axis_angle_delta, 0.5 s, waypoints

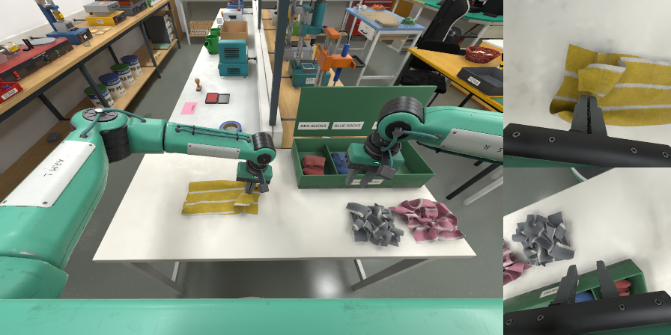R 460 -297 194, 0 0 -100, 17 99 0, 29. L 533 8 51, 0 19 -98, 0 98 19, 2. Base. Head 0 49. Camera 134 -2 630, 66 0 -75, 0 -100 0

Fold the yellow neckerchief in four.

right position: 0.0 0.0 0.0
left position: 0.0 -2.0 -2.2; rotation: 1.00 -0.03 0.01 9.0; gripper: 0.0
base: 0.0 0.0 0.0
